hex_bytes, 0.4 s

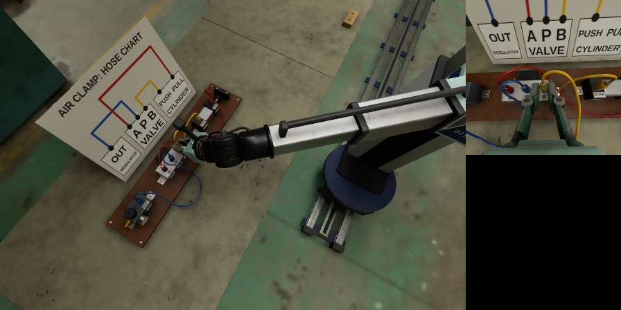R -133 693 298, -62 71 34, 50 1 87, 15. Base. Camera 793, 4 93 36, 100 -4 0

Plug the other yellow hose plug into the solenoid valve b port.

7D480681D800800800FFF800800800
